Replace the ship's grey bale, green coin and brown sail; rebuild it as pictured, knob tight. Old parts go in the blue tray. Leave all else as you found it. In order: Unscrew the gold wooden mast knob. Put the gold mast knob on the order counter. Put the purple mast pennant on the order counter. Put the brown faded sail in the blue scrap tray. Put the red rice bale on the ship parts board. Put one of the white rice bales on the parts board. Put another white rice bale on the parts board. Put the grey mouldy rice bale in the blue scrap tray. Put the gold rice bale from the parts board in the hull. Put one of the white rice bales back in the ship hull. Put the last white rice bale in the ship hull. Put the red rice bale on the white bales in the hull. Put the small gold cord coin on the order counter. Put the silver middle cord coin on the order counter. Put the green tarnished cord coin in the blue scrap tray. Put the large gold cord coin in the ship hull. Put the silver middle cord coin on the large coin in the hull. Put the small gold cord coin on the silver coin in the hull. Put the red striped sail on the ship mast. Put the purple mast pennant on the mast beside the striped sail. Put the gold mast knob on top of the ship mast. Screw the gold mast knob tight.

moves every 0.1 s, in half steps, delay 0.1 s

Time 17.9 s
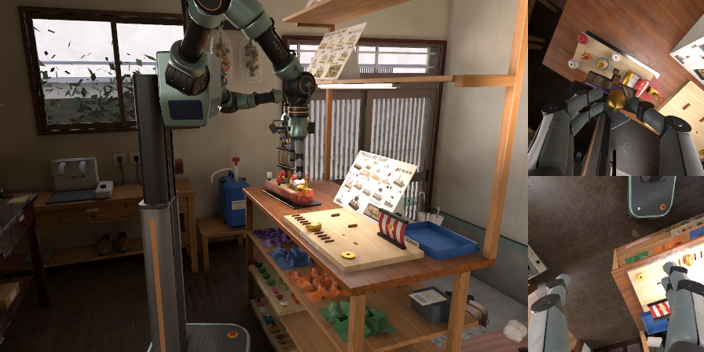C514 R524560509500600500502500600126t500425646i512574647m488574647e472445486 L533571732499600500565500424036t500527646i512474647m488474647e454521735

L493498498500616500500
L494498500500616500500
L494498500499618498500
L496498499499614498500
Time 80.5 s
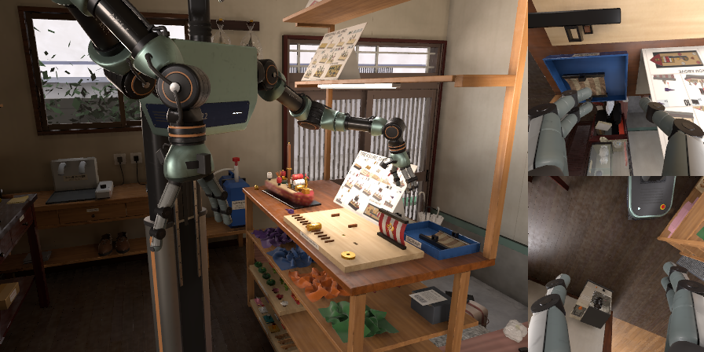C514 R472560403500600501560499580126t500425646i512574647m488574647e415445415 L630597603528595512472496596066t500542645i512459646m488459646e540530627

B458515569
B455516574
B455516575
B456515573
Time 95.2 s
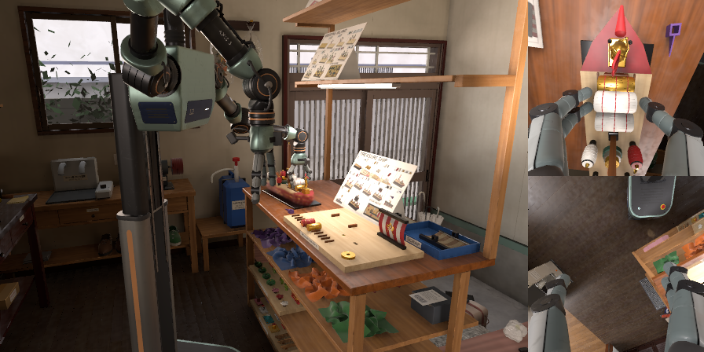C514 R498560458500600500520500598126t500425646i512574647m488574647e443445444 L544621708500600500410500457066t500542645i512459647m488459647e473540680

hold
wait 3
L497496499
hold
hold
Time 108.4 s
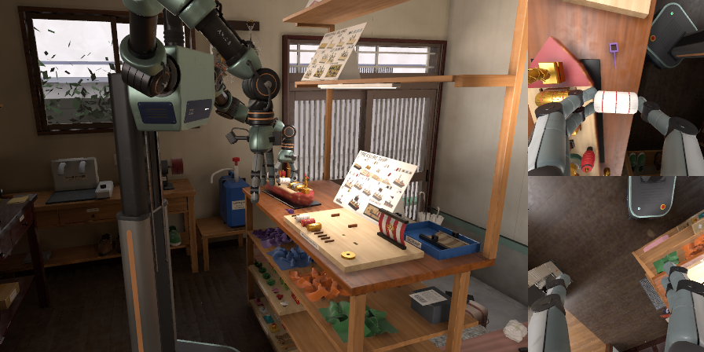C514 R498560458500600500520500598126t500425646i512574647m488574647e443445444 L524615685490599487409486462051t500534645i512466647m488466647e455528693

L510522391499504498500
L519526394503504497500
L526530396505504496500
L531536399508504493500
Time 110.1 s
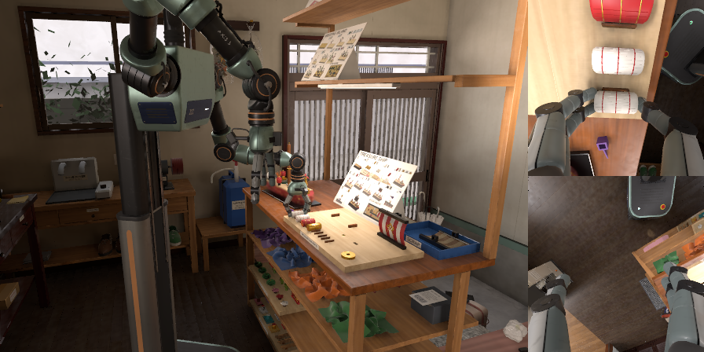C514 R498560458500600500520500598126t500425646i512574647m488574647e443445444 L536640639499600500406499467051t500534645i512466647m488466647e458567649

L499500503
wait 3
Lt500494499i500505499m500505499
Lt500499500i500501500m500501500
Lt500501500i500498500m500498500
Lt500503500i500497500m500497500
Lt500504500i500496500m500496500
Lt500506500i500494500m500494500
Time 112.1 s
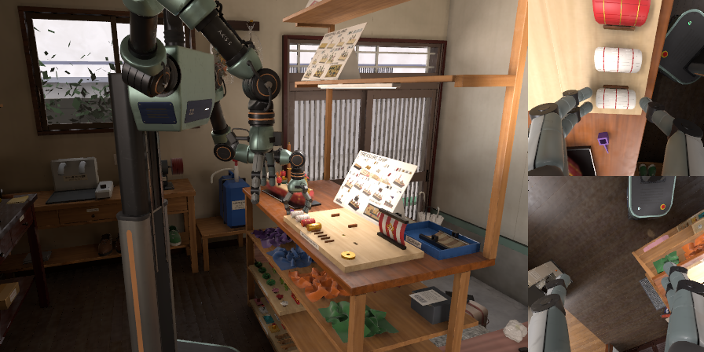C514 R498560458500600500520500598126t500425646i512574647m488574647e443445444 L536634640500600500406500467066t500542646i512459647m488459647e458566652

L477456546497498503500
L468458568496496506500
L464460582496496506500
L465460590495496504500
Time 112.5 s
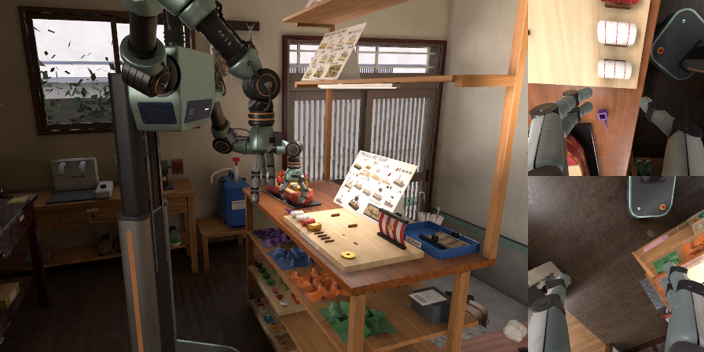C514 R498560458500600500520500598126t500425646i512574647m488574647e443445444 L530625653497600498407496464066t500542646i512459647m488459647e454557669

L467462596497496503500
L471466594497496503500
L478468596
L485470600498496501500
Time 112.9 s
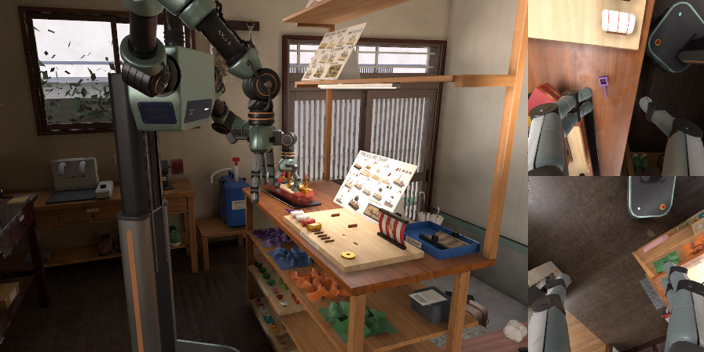C514 R498560458500600500520500598126t500425646i512574647m488574647e443445444 L524618673495600496408494462066t500542646i512459647m488459647e453535689

L497474602500496500500
L507478601502496499500
L521484600503496497500
L536488595503496497500
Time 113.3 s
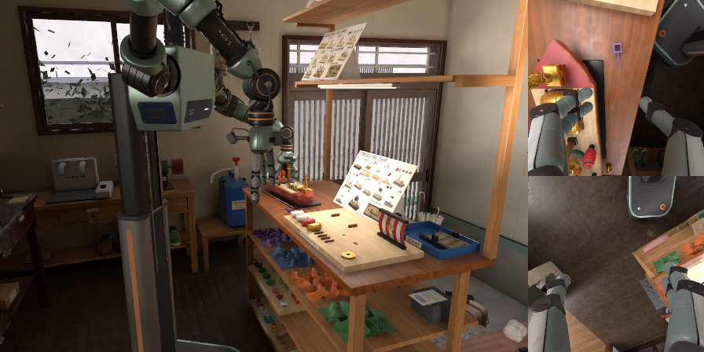C514 R498560458500600500520500598126t500425646i512574647m488574647e443445444 L526614694496600496409495460066t500542646i512459647m488459647e456522695

L548494587503496497500
L558502573505498496500
L558508554507498496500
L549510532507498496500
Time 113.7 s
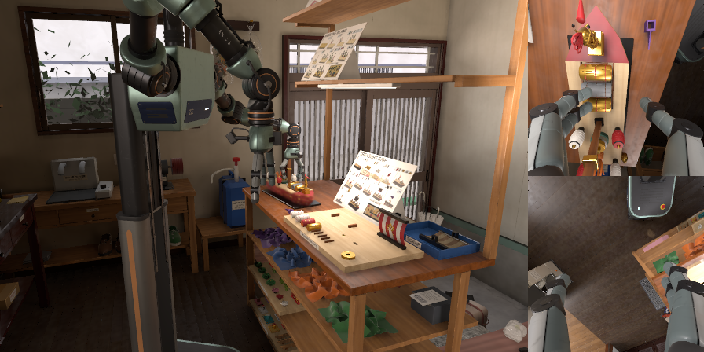C514 R498560458500600500520500598126t500425646i512574647m488574647e443445444 L538614710498600498410498457066t500542646i512459647m488459647e466533687

L533506516
L513502506
L500498500
hold
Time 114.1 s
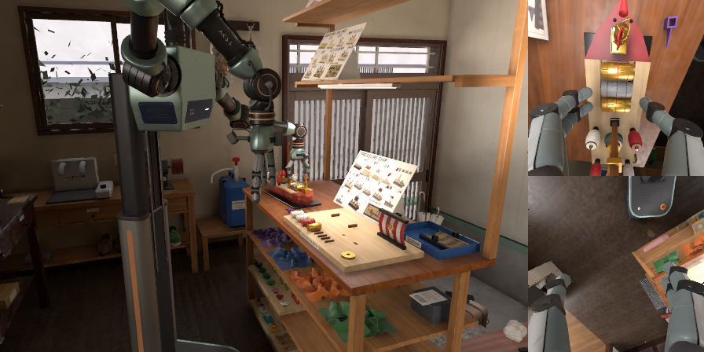C514 R498560458500600500520500598126t500425646i512574647m488574647e443445444 L543615713499600500410499457066t500542646i512459647m488459647e471536684

hold
hold
hold
L499498496
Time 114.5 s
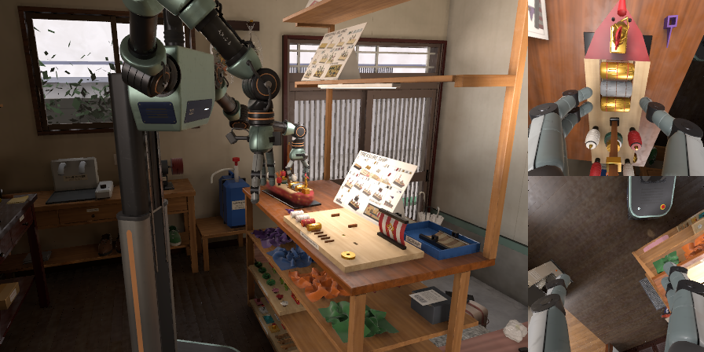C514 R498560458500600500520500598126t500425646i512574647m488574647e443445444 L543615712500600500410500457066t500542646i512459647m488459647e471536684

hold
hold
hold
hold
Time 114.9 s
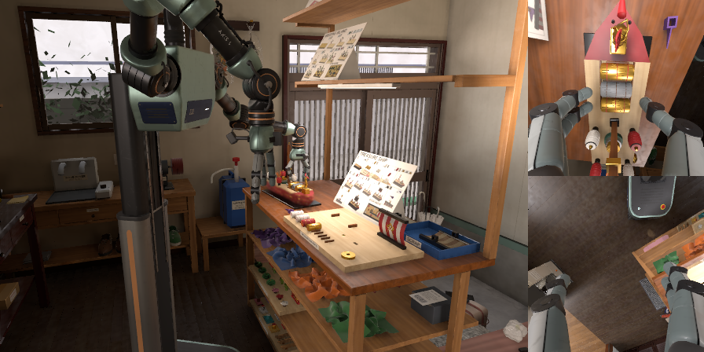C514 R498560458500600500520500598126t500425646i512574647m488574647e443445444 L543615712500600500410500457066t500542646i512459647m488459647e471536684

L497520499
L497544499499500498500
L499554496
L499546498
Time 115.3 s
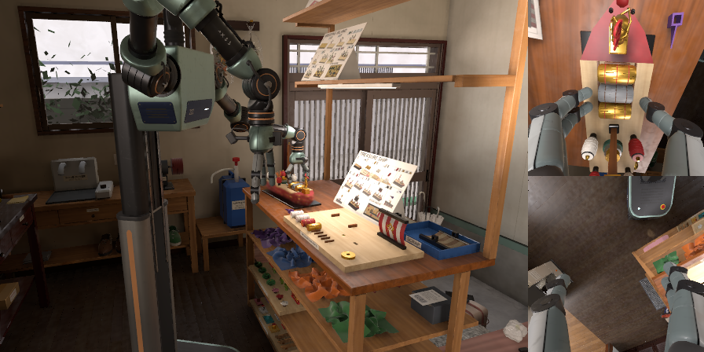C514 R498560458500600500520500598126t500425646i512574647m488574647e443445444 L542623712500600500410500457066t500542646i512459647m488459647e474540680

L499526498
L497508499
hold
hold
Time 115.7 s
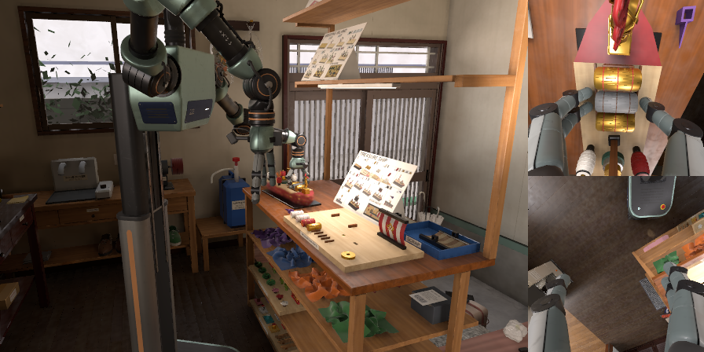C514 R498560458500600500520500598126t500425646i512574647m488574647e443445444 L543627712500600500410500457066t500542646i512459647m488459647e475541678

hold
hold
L498496501
hold
hold
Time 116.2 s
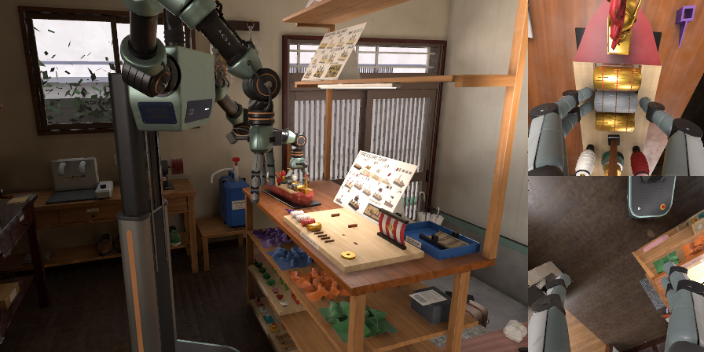C514 R498560458500600500520500598126t500425646i512574647m488574647e443445444 L543626712500600500410500457066t500542646i512459647m488459647e475541678

hold
Lt500495500i500505500m500505500
hold
Lt500495500i500505500
Lt500495500i500505500m500505500
Lt500495500i500505500m500505500
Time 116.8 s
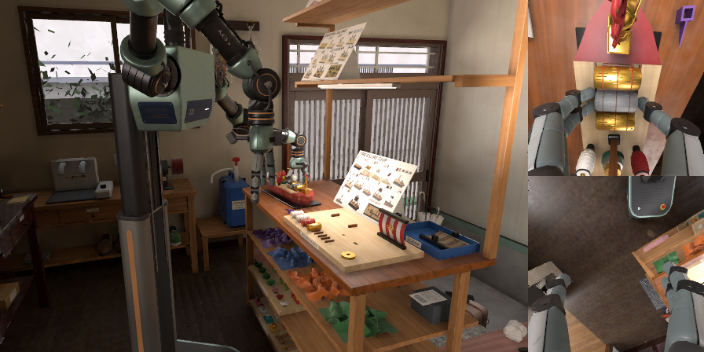C514 R498560458500600500520500598126t500425646i512574647m488574647e443445444 L542626712500600500410500457057t500537646i512464647m488463647e475541678

Lt500495500i500505500m500505500
Lt500499500i500501500m500501500
Lt500494499i500504499m500504499
Lt500490498i500507499m500507499
Lt500488497i500509498m500509498
hold
Lt500488497i500510498m500510498
Lt500488498
hold
L497486499
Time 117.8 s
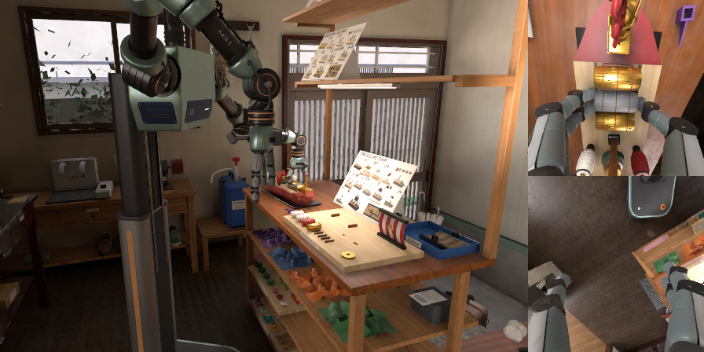C514 R498560458500600500520500598126t500425646i512574647m488574647e443445444 L542626712500600500410500457051t500535645i512466646m488466647e475541678

L497470499
L498452501500510500500
L503438503497530499500
L508430506497550499500
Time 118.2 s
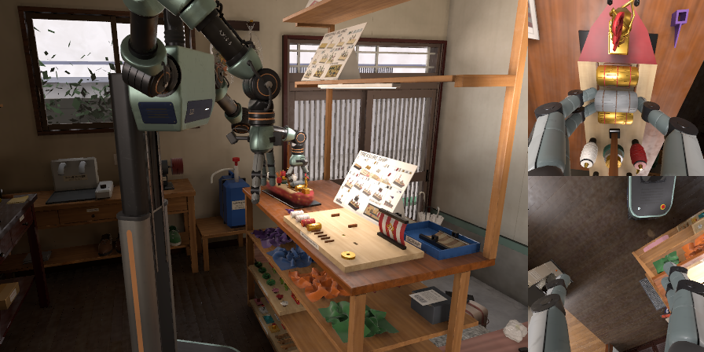C514 R498560458500600500520500598126t500425646i512574647m488574647e443445444 L543620712500600500408500462051t500535645i512466646m488466647e472538682

L516424509499562498500
L518426511499562498500
L519426513499560496500
L515440508499552496500
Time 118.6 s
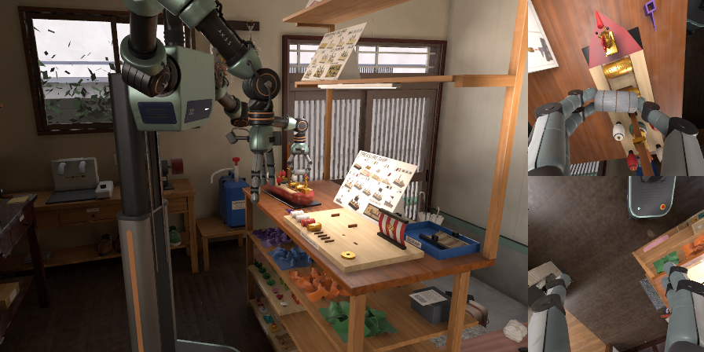C514 R498560458500600500520500598126t500425646i512574647m488574647e443445444 L546605714501600499400501504051t500535645i512466646m488466647e473531686

L510452505499540498500
L503472503500524500500
L501486502500510500500
hold
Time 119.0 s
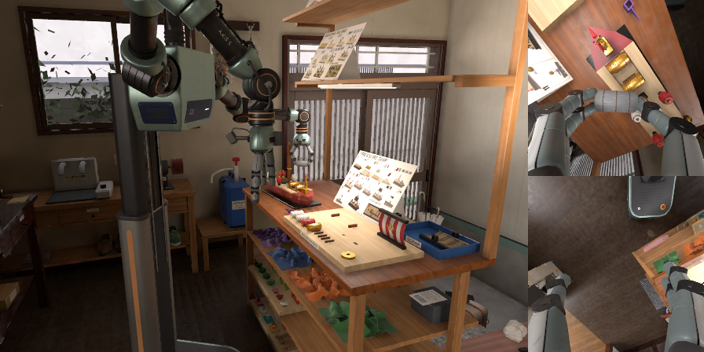C514 R498560458500600500520500598126t500425646i512574647m488574647e443445444 L549597716502600498404503529051t500535645i512466646m488466647e474528687

hold
hold
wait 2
L495498497
hold
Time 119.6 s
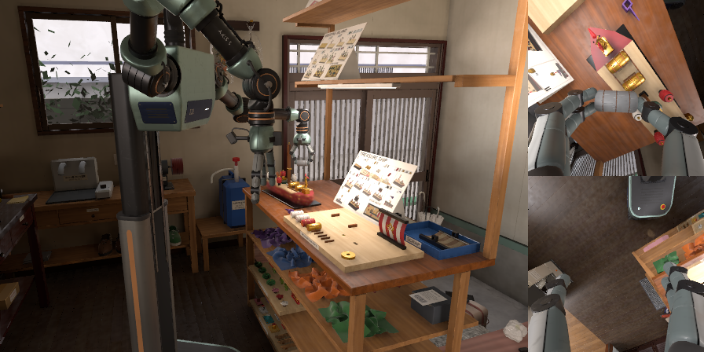C514 R498560458500600500520500598126t500425646i512574647m488574647e443445444 L549597716502600498404503529051t500535645i512466646m488466647e474528687

hold
hold
B501500497
B505499489
B512498477
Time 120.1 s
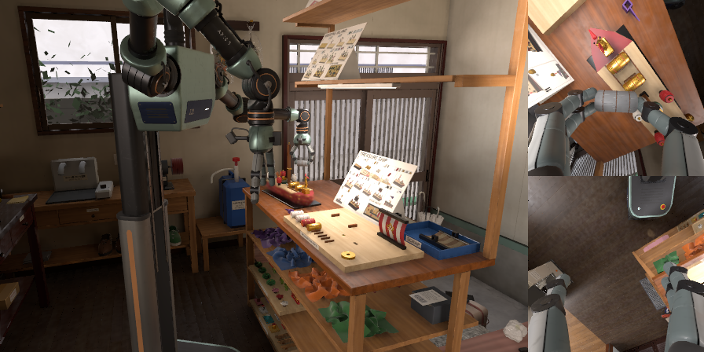C514 R497559457500600500521500598126t500425646i512574647m488574647e443445444 L551597714502600498405503530051t500535645i512466646m488466647e476528686

B518496464
B524494453
B528493443
B532492435
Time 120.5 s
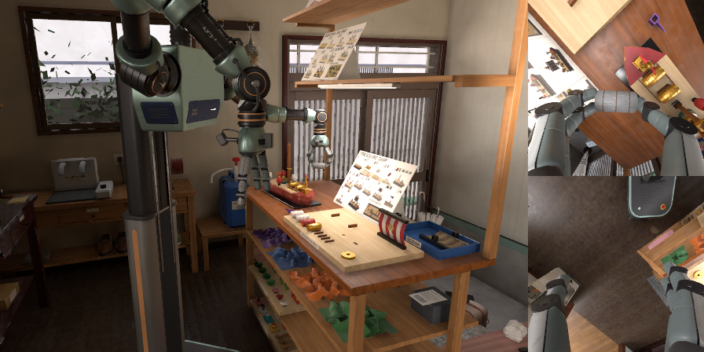C514 R491560443500600500534500594126t500425646i512574647m488574647e435445437 L578597691502600497409503542051t500535645i512466646m488466647e500529673

B535491426
B537490424
B539489420
B539490421
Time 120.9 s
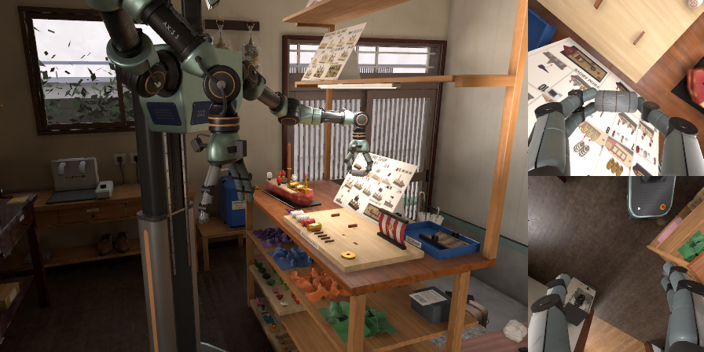C514 R476560422500600500554500584126t500425646i512574647m488574647e420445428 L615597644501600497421503561051t500535645i512466646m488466647e535528644

B537490423
B536490425
B532491433
B529492439
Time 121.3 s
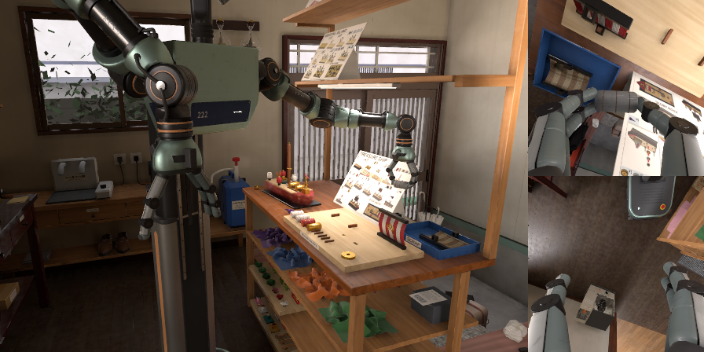C514 R456560404500600500571500571126t500425646i512574647m488574647e403445423 L640596591501600497436503577051t500535645i512466646m488466647e563529608

B524495450
B520496460
B514497472
B507498485
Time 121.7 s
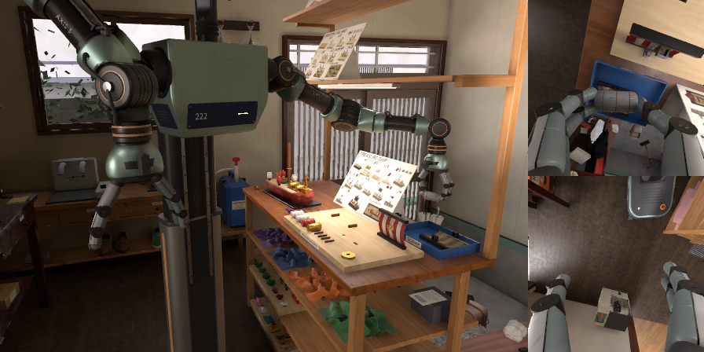C514 R445560396500600500579500562126t500425646i512574647m488574647e393445422 L651597559500600497446502584051t500535645i512466646m488466647e575528587

hold
hold
hold
hold
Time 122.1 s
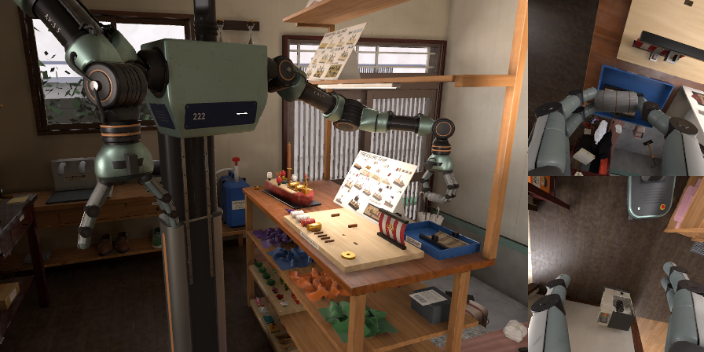C514 R443559397500600500579500561126t500425646i512574647m488574647e393445422 L650596558500600497447503584051t500535645i512466646m488466647e576528585

hold
hold
hold
hold
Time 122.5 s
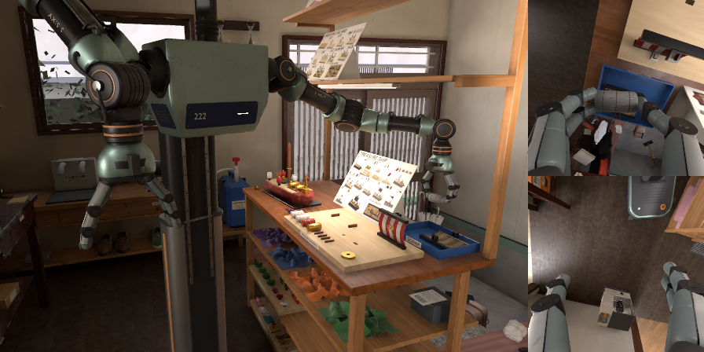C514 R444560396500600500579500561126t500425646i512574647m488574647e393445422 L651597557500600497446503584051t500535645i512466646m488466647e576528585

hold
hold
R498500501
R497508499e504506499 L497506499e501510496
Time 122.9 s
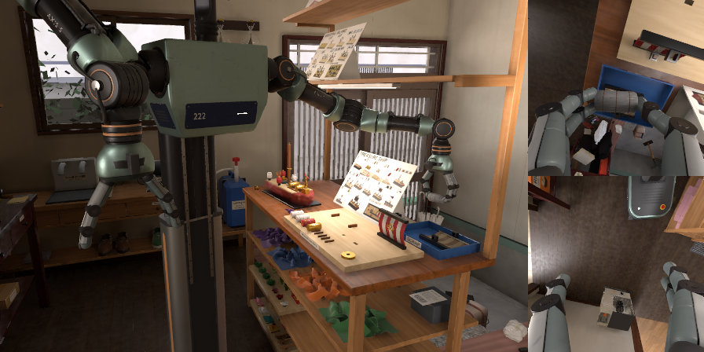C514 R444560396500600500579500561126t500425646i512574647m488574647e393445422 L651597558500600497446503584051t500535645i512466646m488466647e576528585

R497520499e504520499 L497518499e501522497
R496534501e502534499 L496534501e501538497
R497546503e506542498 L496544501e501546496
R497554503e509548495 L496552501e500552494
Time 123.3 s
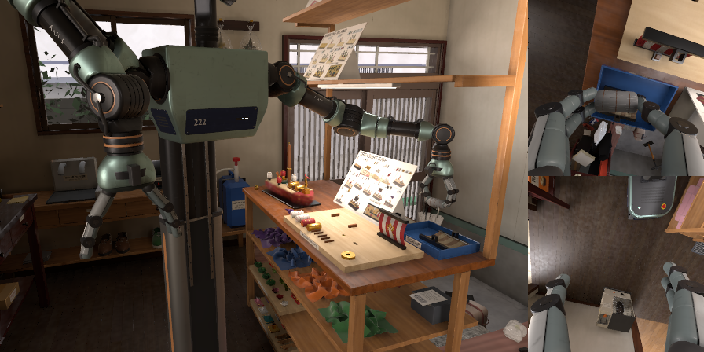C514 R444567396500600500579500561126t500425646i512574647m488574647e394451421 L650604558500600497446503584051t500535645i512466646m488466647e576535585

R498550501e507546496 L498548501e500550494
R497542499e504542499 L498542501e501544496
R496540501e502542499 L498538501e501542497
R496538501e503540501 L499536503e501542497
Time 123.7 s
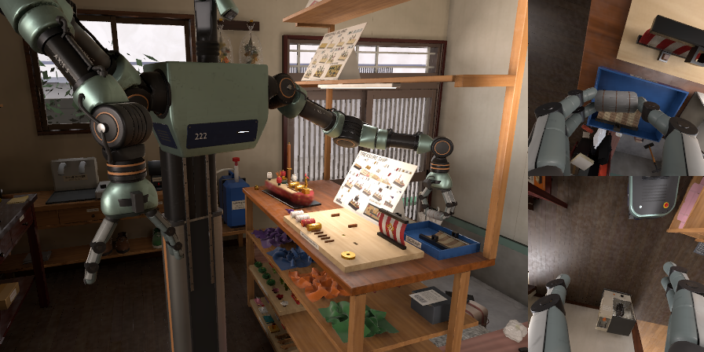C514 R444577396500600500579500561126t500425646i512574647m488574647e394461421 L651614557500600497446503584051t500535645i512466646m488466647e575545584

R496538501e503542501 L497536503e501542497
R496542501e504542499 L496540501e499544498
R498540501e504540499 L498538501e501542497
R498538501e503540501 L498536501e501542497
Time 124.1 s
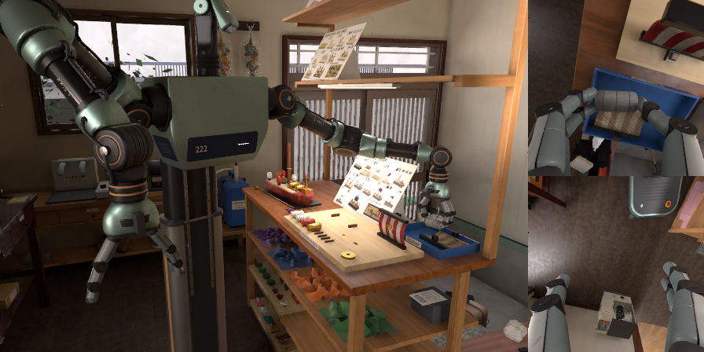C514 R444586396500600500579500561126t500425646i512574647m488574647e394470421 L651623558500600497446503584051t500535645i512466646m488466647e575553584

R496528501e496538506 L498528501e501538504
R496514501e496524506 L496512501e501524504
hold
L496496501
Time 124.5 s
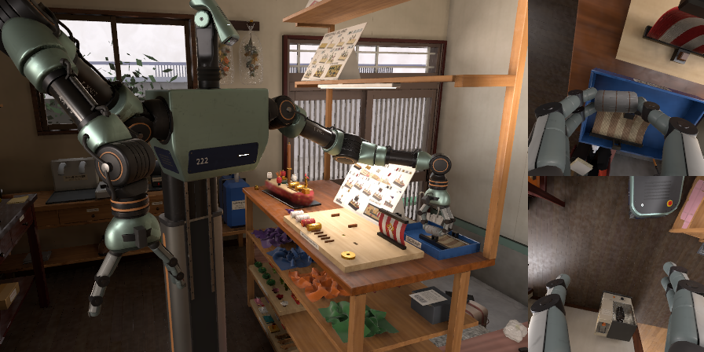C514 R444589396500600500579500561126t500425646i512574647m488574647e393475422 L651626558500600497447503584051t500535645i512466646m488466647e576558585

hold
hold
L497504516502514499500
L498510532504526499500
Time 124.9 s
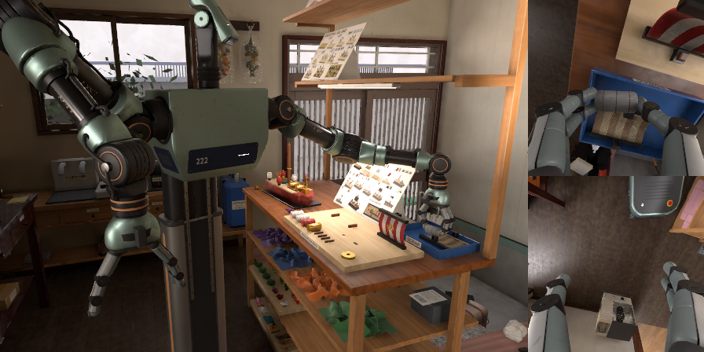C514 R444590396500600500579500561126t500425646i512574647m488574647e393475422 L651627559500600497449502586051t500535645i512466646m488466647e576558586

L498512537504530501500
L498512526504526501500
L498508513502516499500
hold
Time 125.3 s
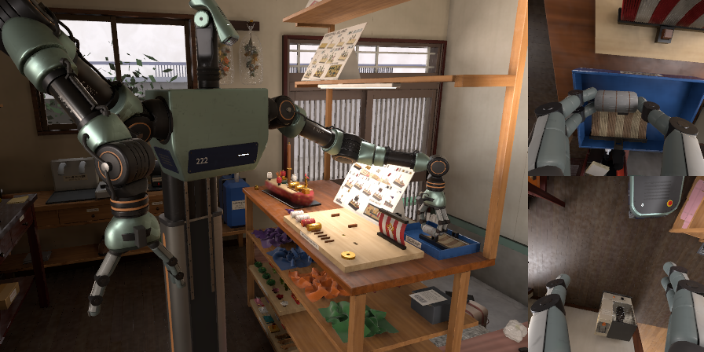C514 R444590396500600500579500561126t500425646i512574647m488574647e393475422 L651630564500600500466500594051t500535645i512466646m488466647e575558586

hold
L496496501
hold
hold
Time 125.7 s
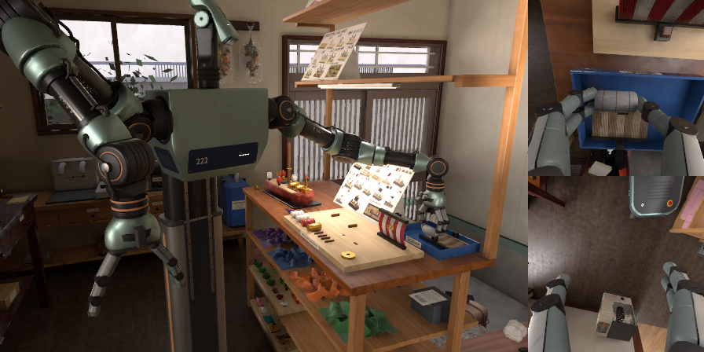C514 R444590396500600500579500561126t500425646i512574647m488574647e393475422 L651630564500600500466500594051t500535645i512466646m488466647e575558586

L499518496
L500538494
L498552494
L499552498
